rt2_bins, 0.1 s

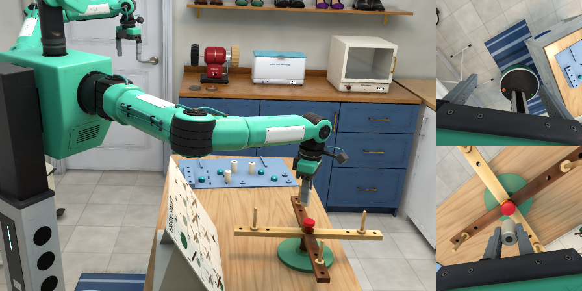R 295 -775 204, 0 0 -100, -98 -22 0, 25. L 568 251 431, 0 0 -100, 0 -100 0, 110. Base. Camera -814 -1265 818, 75 55 -37, 60 -80 4

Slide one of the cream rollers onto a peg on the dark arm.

0 115 114 130 128 128 128 253 128 128 128 128 128 128 0 128 128 128
